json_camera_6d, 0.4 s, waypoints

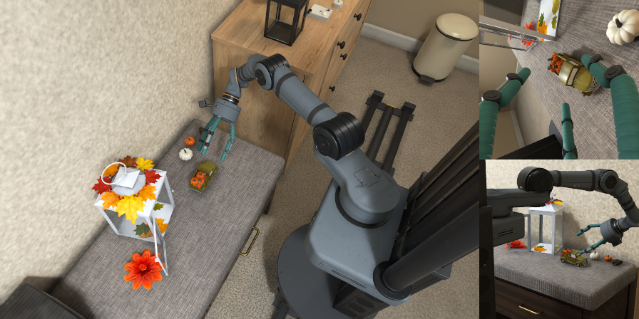R -114 -22 1263, -38 92 5, -67 -31 67, 98. Base. Camera 1152, 3 -55 -83
{"arm": {"position": [-0.114, -0.022, 1.263], "rotation": [-0.634, -0.223, -0.740, -0.674, -0.309, 0.671], "gripper": 0.098}, "base": [0.000, 0.000, 0.000]}

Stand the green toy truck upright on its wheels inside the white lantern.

{"arm": {"position": [-0.133, 0.040, 1.275], "rotation": [-0.631, -0.220, -0.744, -0.676, -0.314, 0.666], "gripper": 0.098}, "base": [0.000, 0.000, 0.000]}
